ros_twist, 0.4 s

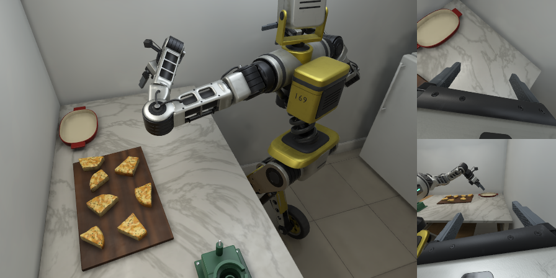R 314 -199 289, 31 95 -7, 94 -30 17, 110. L 433 339 205, 61 9 -79, 14 -99 0, 110. Base. Camera -505 843 760, 59 -50 -64, -64 -77 0

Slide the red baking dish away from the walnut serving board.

right_twist: {linear: {x: 0.000, y: 0.000, z: 0.000}, angular: {x: 0.00, y: 0.00, z: 0.00}}
right_gripper: {position: 0.110}
left_twist: {linear: {x: 0.017, y: 0.023, z: -0.011}, angular: {x: 0.00, y: 0.00, z: 0.09}}
left_gripper: {position: 0.110}
cmd_vel: {linear: {x: 0.000, y: 0.000}, angular: {z: 0.000}}
